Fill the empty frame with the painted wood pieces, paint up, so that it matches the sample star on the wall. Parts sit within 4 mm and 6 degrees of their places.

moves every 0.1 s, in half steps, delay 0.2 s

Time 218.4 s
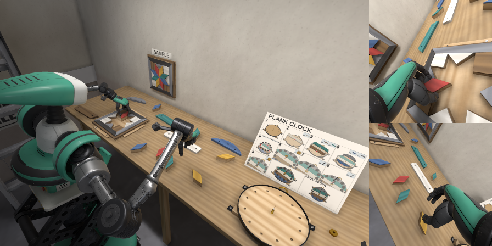C535 R499647414500600500518500598040t515519624i524574626m506574625r490541566l479539560e455636328 L397683542501600500400501491029t514483624i515423625m506455562r490457556l478458551e292637522

L513470471500506500500m500501506r501504503l501503503
L526468446500512500500t500501500i500499500m500500506r500501505l500501504
L539472418499518502500m500500506r500501504l501502504e529488513
L549478397499524502500t501502500i500498500m500500505r500499505l501501505
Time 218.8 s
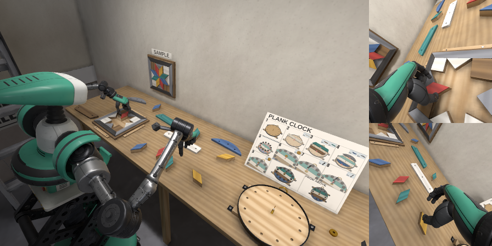C535 R499646414500600500518500598040t515519624i524574626m506574625r490541566l479539560e455636328 L399678538501600500400501494029t514483624i515423625m506456567r490460558l478460553e292636522

L557480385500528500500m500501504
L558486378500528500500m500501503r500500503l500499503
L558490378500528500500t500501500i500499500l500500502e577494519
L558496378500528500500r500500502e587492516
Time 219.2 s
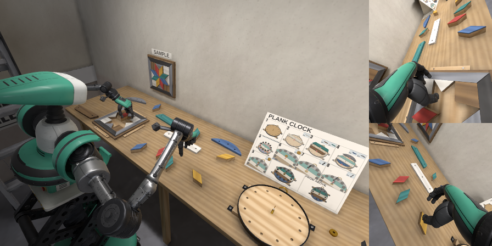C535 R499647414500600500518500598040t515519624i524574626m506574625r490541566l479539560e455636328 L410674517500600500401500511031t515485624i515421625m506456573r490459564l479461558e301635526

L558504378500526500500r500500501e594494511
L558510378500526500500e599500507
L558514378498528499500e604504498
L556516382498528499500e605506489
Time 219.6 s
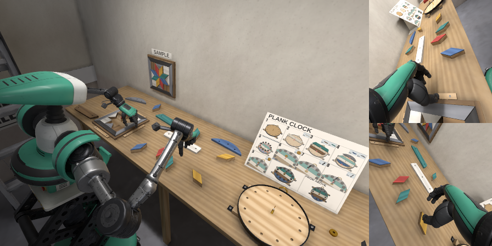C535 R499647414500600500518500598040t515519624i524574626m506574625r490541566l479539560e455635328 L422674491500600501405499530032t515485624i515421625m506457574r490459566l479461560e319633529

L551514390498524499500e600504482
L542514409500520500500
L530510436500514500500
L519504462499510497500
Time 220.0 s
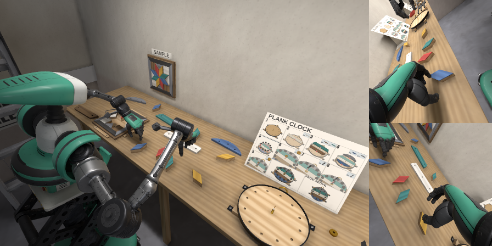C535 R499647414500600500518500598040t515519624i524574626m506574625r490541566l479539560e455636328 L434677468499600500412499548032t515486624i515421625m506457574r490459566l479461560e341634527

L508500484499504497500
hold
hold
hold
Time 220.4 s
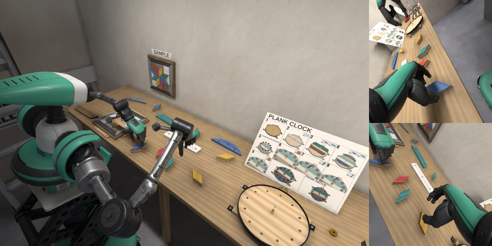C535 R499647414500600500518500598040t515519624i524574626m506574625r490541566l479539560e455636328 L437678461500600500415500553032t515486624i515421625m506457574r490459566l479461560e351635525

hold
L501508503
L502516504
L501526506
L501532506t500497500i500503500
L501528503t500495500i500505500
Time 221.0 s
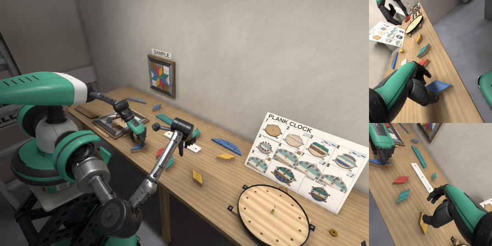C535 R499647414500600500518500598040t515519624i524574626m506574625r490541566l479539560e455636328 L437679461500600500415500553032t515486624i515421625m506457574r490459566l479461560e350636525

L500520500t500495500i500505500
Lt500496500i500505500
Lt500496500i500505500
Lt500496500i500505500
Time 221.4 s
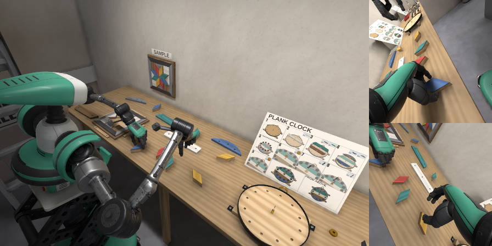C535 R499647414500600500518500598040t515519624i524574626m506574625r490541566l479539560e455636328 L438685462500600500415500553026t515481624i515425625m506457574r490459566l479461560e350639525

Lt500499500i500501500
Lt500497499i501505499m500500499
Lt500492498i501509498m500500497r500500498l500499498
L500500500t501489498i502512498r500500497l501500497
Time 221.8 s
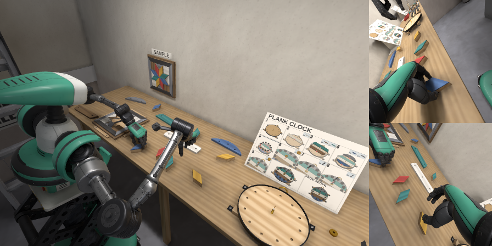C535 R499647414500600500518500598040t515519624i524574626m506574625r490541566l479539560e455636328 L438685462500600500415500553022t515479625i515428626m506457574r490459566l479461560e350639525

Lt501489498i501511498m500500497l501499497
Lt501488498i501511498m500500497r500500497l501499497
Lm500500497r500500497
L500498500m500500497r500500497l500500498
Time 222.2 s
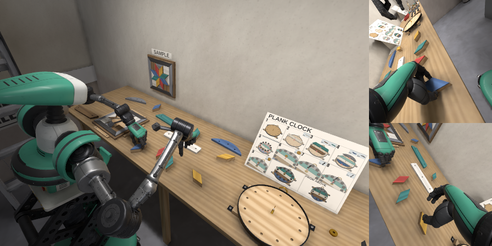C535 R499647414500600500518500598040t515519624i524574626m506574625r490541566l479539560e455636328 L438686462500600500415500553020t515479624i515429625m506457570r490459563l479460557e350639525

L500490500
L499478502m500500497r500499497l500500498
L498462503500498500500
L492450509500494500500t501489498m500500497r499499498l500499498e491470504
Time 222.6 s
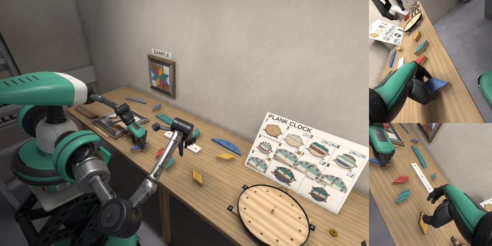C535 R499647414500600500518500598040t515519624i524574626m506574625r490541566l479539560e455636328 L438684462500600500415500553020t515478624i515429625m506457567r490459559l479460554e350639525

L481448528499484502500
L466452552500472500500m500499498r500499498l500499499
L448466581500460500500
L436476601500450500500
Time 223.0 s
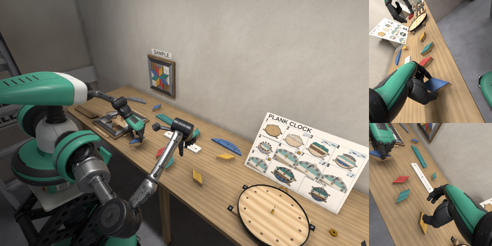C535 R499647414500600500518500598040t515519624i524574626m506574625r490541566l479539560e455636328 L435675466500600500411500546020t515478624i515429625m506457564r490458557l478459552e347633526

L431482612500444500500e382488512
L428486613499440502500e384486502
L428492613501440503500e389490493
L427496615501442503500
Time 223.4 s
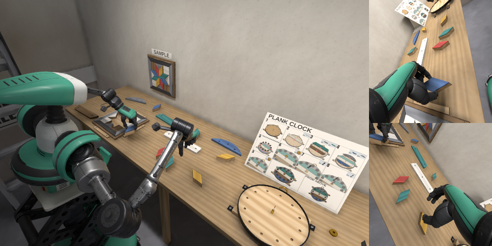C535 R499647414500600500518500598040t515519624i524574626m506574625r490541566l479539560e455636328 L422670487501600500401501511021t515478624i515429625m506456563r490458556l478459551e326631529

L427506615502442501500
L427514615502440501500
L427518615501440503500
L428520613499442502500
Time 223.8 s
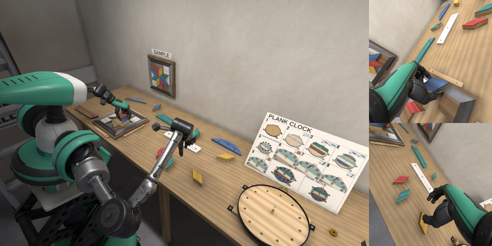C535 R499647414500600500518500598040t515519624i524574626m506574625r490541566l479539560e455635328 L406670510501600500405501469021t515478624i515429625m506456563r490458556l478459551e304630527

L432520606502446501500
L440518594502452501500
L457512570502464501500
L472508546501476503500
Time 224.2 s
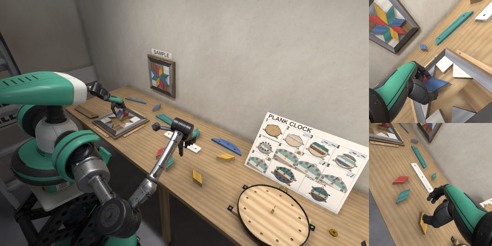C535 R499646414500600500518500598040t515519624i524574626m506574625r490541566l479539560e455635328 L392674532501600500425500434021t515478624i515429625m506456563r490458556l478459551e289633521

L486504522501488503500
hold
hold
hold
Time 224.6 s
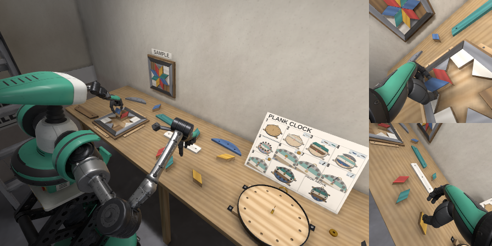C535 R499647414500600500518500598040t515519624i524574626m506574625r490541566l479539560e455635328 L387675541500600500436500423021t515478624i515429625m506456563r490458556l478459551e286634519

L500500500
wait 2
L498504499501500498500
L499508497
L499512497
L499512497
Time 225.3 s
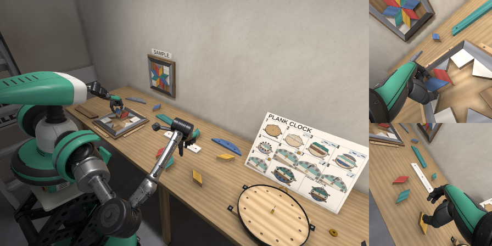C535 R499647414500600500518500598040t515519624i524574626m506574625r490541566l479539560e455635328 L387675541500600501436500423021t515478624i515429625m506456563r490458556l478459551e286634519

L500510500
L502506501
L502504501
L503504499
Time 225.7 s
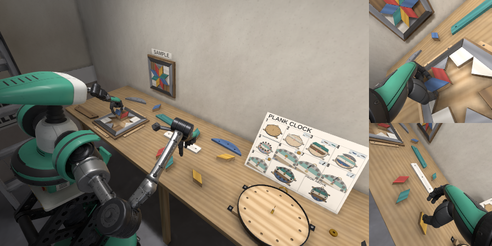C535 R499647414500600500518500598040t515519624i524574626m506574625r490541566l479539560e455635328 L386678540500600501436501423021t515478624i515429625m506456563r490458556l478459551e285634518

L501510498
L500514500
L498516503
L497514505
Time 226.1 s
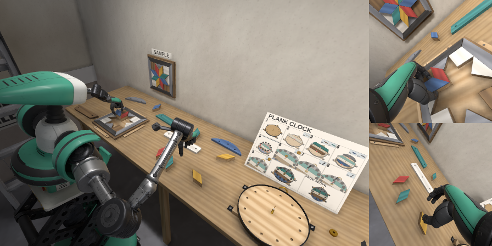C535 R499647414500600500518500598040t515519624i524574626m506574625r490541566l479539560e455635328 L387679540500600501436501423021t515478624i515429625m506456563r490458556l478459551e286635519

L498508503
L499502502
Lt502489498m500499500r499499500l500499499
hold
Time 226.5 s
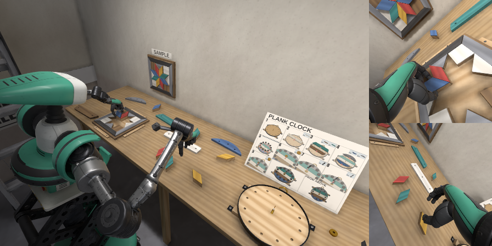C535 R499647414500600500518500598040t515519624i524574626m506574625r490541566l479539560e455635328 L387682541500600501436501423021t515478624i515429625m506456563r490458556l478459551e285635518

Lt502492498i501509498
L500500500t500497500i500503500r501500500l500501500
L500502500t499500500i500499500m500501500r501501500l500501501
Lt499501500i500499500
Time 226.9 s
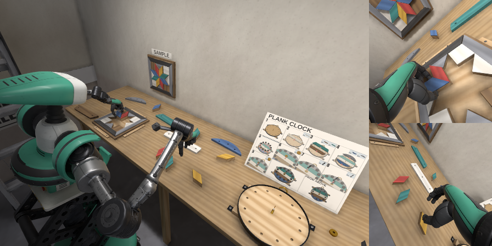C535 R499647414500600500518500598040t515519624i524574626m506574625r490541566l479539560e455635328 L387682541500600501436501423021t516478624i515429625m506455563r490457556l478458551e285635518

Lt499502500i500498500
Lt499502500i500498500
Lt500503500i500496500
hold
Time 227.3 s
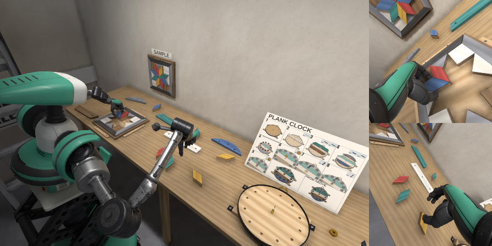C535 R499647414500600500518500598040t515519624i524574626m506574625r490541566l479539560e455635328 L387683541500600501436501423024t515480624i515427626m506456563r491458556l478459551e285635518

Lm500501504r500501503l501501502
Lm500500506r500501504l501501503
Rt499497501i499504501m500496498 Lm500499507r499501507
Rt500487502i497515502m499483488 Lm500500506l501501505
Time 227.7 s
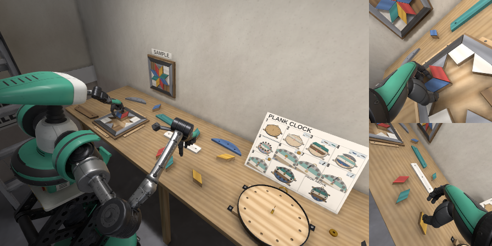C535 R499647414500600500518500598040t515519624i524574626m506574625r490541566l479539560e455635328 L387683541500600501436501423028t515483624i515424626m506456564r491458557l478459552e285635518

Rt500477500i496524500m499471468 Lm500501505r500501504
Rt500476498i494523497m500477459 Lr500500502l500501504
Rt500482497i494515496m501490466 Lm500500502r500500502
Rm501498486
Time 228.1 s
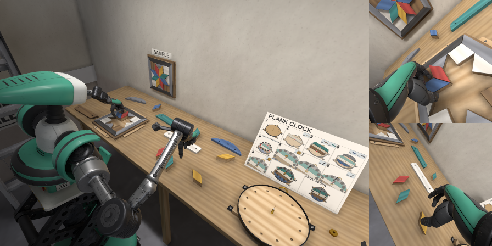C535 R499647414500600500518500598051t515506626i521590628m505554609r490541566l479539560e455635328 L387683541500600501436501423028t515483624i515423626m506457572r490459564l479461557e285635518

Rt500496499m501499494
Rm500500497
hold
hold
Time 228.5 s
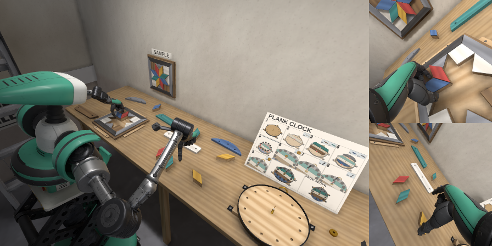C535 R499647414500600500518500598071t515488623i515605624m506543577r490541566l479539560e455635328 L387683541500600501436501423028t515483624i515423626m506457574r490460566l478461559e285635518

R513506506500502500500t500503501i500498501 L500490500
R529514513500504500500t500502501i500491502 L498478499
R554528526500506500500t500507501i500490502 L493462500
R577540535500508500500t500507501i500491501 L483446504
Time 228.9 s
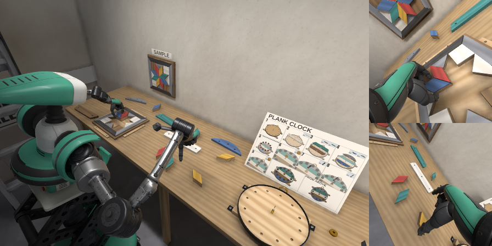C535 R501647415500600500519500598070t515489623i515604624m506544574r490541566l479539560e456635329 L387681541500600501436501423028t515483624i515423626m506457574r490460566l478461559e285635518

R596548542500512500500t500510500i500490499 L461436509
R604554548499514497500t500512500i500490500 L436432512
R608556550499514497500t500511500i500490500 L410434517
R608556550499512497500t500512500i500495500 L393434521
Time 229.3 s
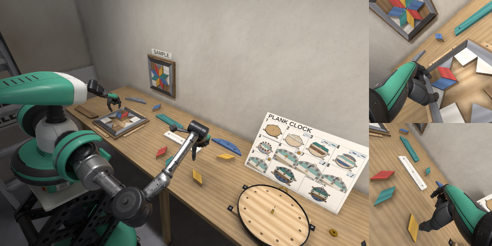C535 R518656423499600500525500597051t515500625i515589625m506544574r490541566l479539560e463633336 L381670543500600501436501423028t515483624i515423626m506457574r490460566l478461559e282633516

R610556551501512498500t500504500i500496500 L384436525e431506432
R610556551501514498500t500503500i500497500 L384436525e443514432
R603552547500514496500t500499500i500499500 L392442523e457518443
R590544541500512496500t500505500i500495500m500500499r500500499l500500499 L403448520
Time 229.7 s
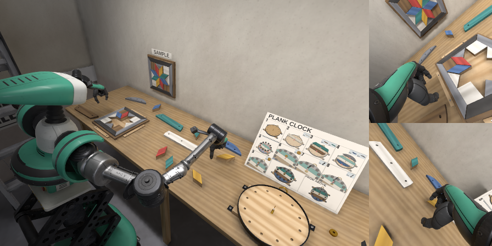C535 R540668434498600500534501594037t515511625i515581626m506544574r490541566l479539560e474633351 L359657547500600501436501423028t515483624i515423626m506457574r490460566l478461559e268633503

R566532531500508496500t500501500i500499500m501500500r500499500l500501500 L428462514
R541520521499506497500t500502500i500498500 L453474508
R523508509i500502500l500500501 L476486504
Rm499500500
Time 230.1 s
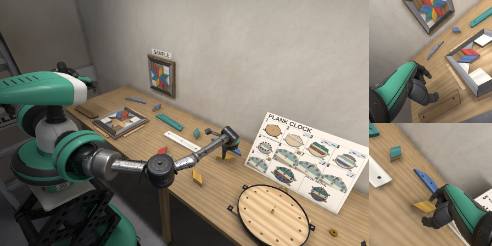C535 R557676442499600500540500592033t515513625i515578626m506544574r490540566l478539559e481634370 L342647550501600501436501423028t515483624i515423626m506457574r490460566l478461559e261636493

L500500500
hold
hold
hold
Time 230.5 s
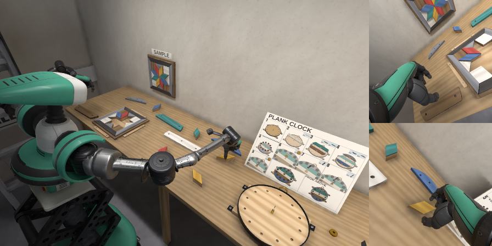C535 R558677442500600500541500591033t515514625i515580626m506544574r490540566l478539560e481634374 L340646550500600501436500423028t515483624i515423626m506457574r490460566l478461559e260636492

hold
hold
R501498498
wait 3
R501506503
R502514504503500499500
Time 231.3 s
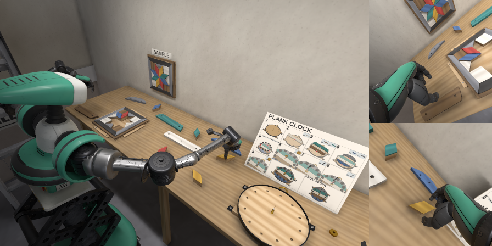C535 R559677442500600500541500591033t515514625i515580626m506544574r490540566l478539560e481634374 L340646551500600500436500423028t515483624i515423626m506457574r490460566l478461559e260636492

R501526506
R501532506t500503500i500497500e501504503
R502530504t500505500i500495500
R502518501t500505500i500495500
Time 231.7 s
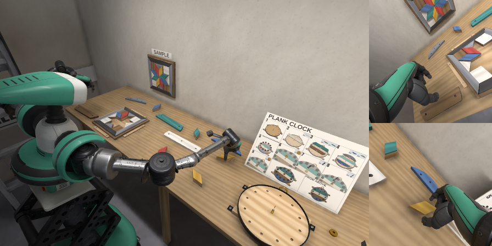C535 R559680443500600501541499591033t515514625i515580626m506544574r490540566l478539560e481635374 L340646551500600500436500423028t515483624i515423626m506457574r490460566l478461559e260636492

R500510500t500505500i500495500
Rt500504500i500495500
R498500499t500504500i500494500
Rt500505500i500499500
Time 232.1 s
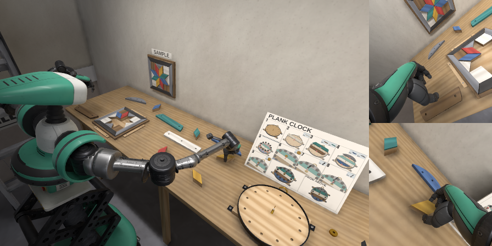C535 R559684443500600501541499591024t515520625i516573626m506544574r490540566l478539560e481636375 L340646551500600500436500423028t515483624i515423626m506457574r490460566l478461559e260636492

Rt500503499i500496499l501500499
Rt500507498i500492498m501500498r500501498l501500498
Rt501511497i501487497m501500497r500500497l501500497
Rm500500497r500500497
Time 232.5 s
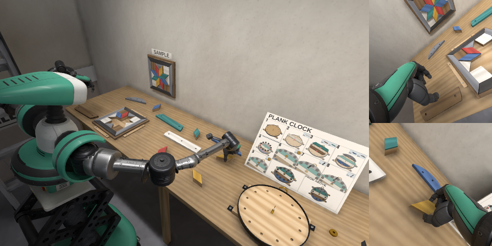C535 R559684443500600501541499591022t515521625i516572626m506544574r490540566l479539559e481636375 L340646551500600500436500423028t515483624i515423626m506457574r490460566l478461559e260636492

Rt501511498m500500497r500500497l501500497
Rm500500497r500500497
R500496500m500500497r500500497l501500498
R500490500m500500497r500500497l500500498
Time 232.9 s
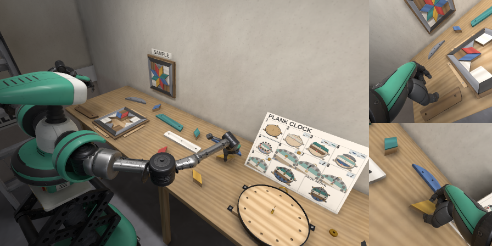C535 R559684443500600501541499591020t515522624i515571625m506544570r490540562l479539556e481636375 L340646551500600500436500423028t515483624i515423626m506457574r490460566l478461559e260636492

R499480502
R493464503m500500497r500501497l500501498
R486452508500498500500
R467452520500496500500
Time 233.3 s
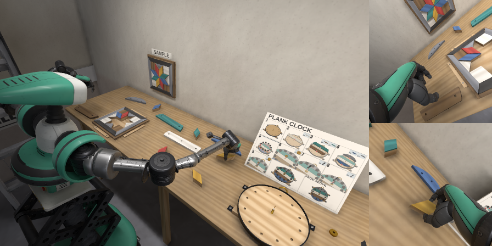C535 R559682444500600501541499591020t515522624i515571625m506544566r490540559l479539553e481636375 L340646551500600500436500423028t515483624i515423626m506457574r490460566l478461559e260636492

R443460535500494500500t500511498m500501498r500501499l500501499
R416474552500492500500
R397484564500490500500e494492471
R387490569499490502500t501511498r499501499l500501499e493492477
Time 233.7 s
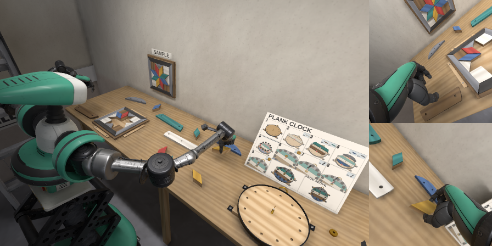C535 R550673449501600501538499592021t515522624i515571625m506544564r490541557l479541552e481633371 L340646551500600500436500423028t515483624i515423626m506457574r490460566l478461559e260636492

R385492568499490502500e498494492
R387492569500488500500e501494503
R386492571502488501500
R386492571501488503500
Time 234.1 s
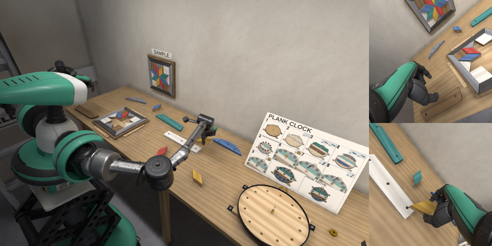C535 R527671463501600500532500595021t515522624i515571625m506545563r490542556l478542551e480632366 L340646551500600500436500423028t515483624i515423626m506457574r490460566l478461559e260636492

R384492570499490502500
R384490570500490500500
R386490571502488501500e507484546
R387494569502488501500
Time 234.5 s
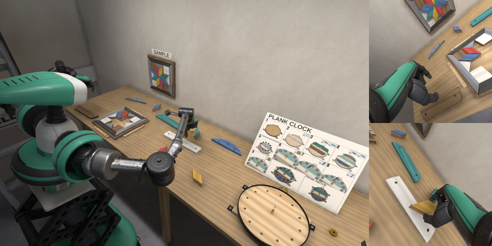C535 R503669477500600500524500597021t515522624i515571625m506545563r490542556l478542551e480631370 L340646551500600500436500423028t515483624i515423626m506457574r490460566l478461559e260636492

R387498569500488500500
R385502568499490502500
R384504570502490501500
R386506571502490501500e494492578
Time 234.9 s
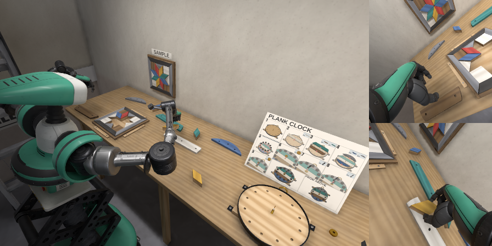C535 R479668492500600500515500599021t515522624i515571625m506545563r490542556l478542551e482629381 L340646550500600500436500423028t515483624i515423626m506457574r490460566l478461559e260636492

R387508569500488500500e487486586
R387506569500488500500e480490593
R385508568500488500500e474492592
R385508568502490501500e467494592
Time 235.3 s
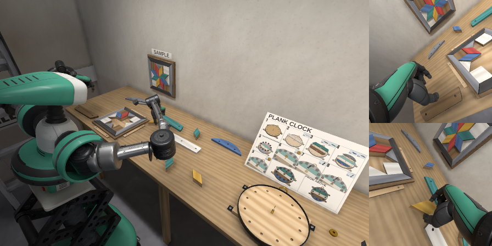C535 R455670506500600500508500600021t515522624i515571625m506545563r490542556l478542551e480627398 L340646551500600501436500423028t515483624i515423626m506457574r490460566l478461559e260636492

R385506568503490499500e459496594
R385510568501490498500e450502596
R387510569500490500500e441500593
R395506564502490501500e438500582
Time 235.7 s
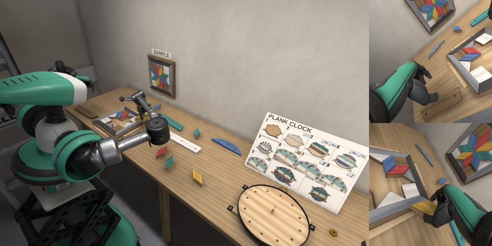C535 R431672520500600500500500600021t515522624i515571625m506545563r490542556l478542551e473625418 L340646550500600500436500423028t515483624i515423626m506457574r490460566l478461559e260636492

R407504556502490501500e441504569
R433506541e454504549
R458502526503496499500
R483498513
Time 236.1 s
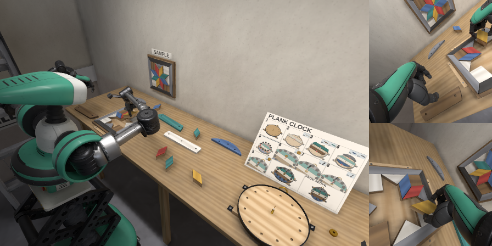C535 R409674533500600499493501600021t515522624i515571625m506545563r490542556l478542551e461626436 L339647551500600500436500423028t515483624i515423626m506457574r490460566l478461559e260636492

hold
hold
hold
R500500500
